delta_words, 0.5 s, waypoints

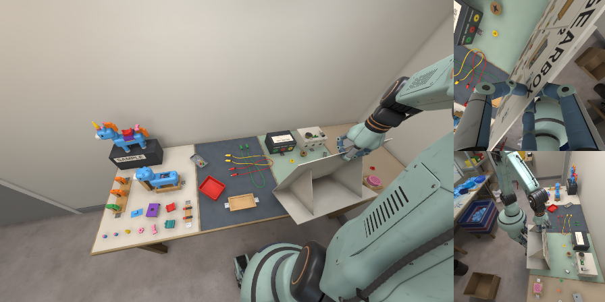R 442 457 339, -1 100 1, 30 1 -95, 0, tips 0 -12 132, 4 3 133, -6 3 133. Base. Camera 748, 0 78 62, 100 0 0

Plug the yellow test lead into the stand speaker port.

R right 5 down 33 near 27 cw 7 open 6t500514489i481489481m519490482 B500500500
